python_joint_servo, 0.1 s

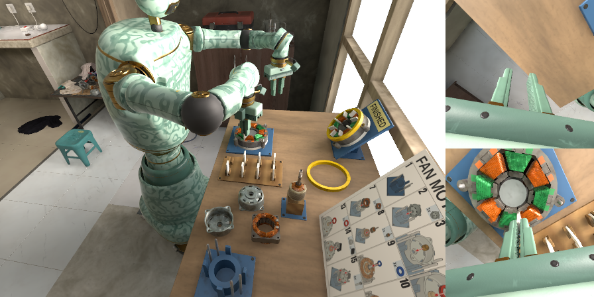R joints 109 33 -100 119 -119 99 -12, 432 -107 73, 1 0 -100, 92 -38 1, 4. L joints 91 35 -72 99 127 -129 -128, 532 161 100, 0 0 -100, -82 -57 0, 24. Torso joints 221. Base. Camera 534 -807 593, -20 74 -64, 98 21 -7
right.servo_j([1.910, 0.578, -1.744, 2.082, -2.083, 1.719, -0.211])
right.gripper.move(0.004)
left.servo_j([1.593, 0.603, -1.250, 1.725, 2.224, -2.244, -2.226])
left.gripper.move(0.024)
torso.move(0.221)
base.move(0.000, 0.000, 0.000)

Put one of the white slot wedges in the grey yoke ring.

right.servo_j([1.899, 0.577, -1.750, 2.079, -2.094, 1.710, -0.207])
right.gripper.move(0.000)
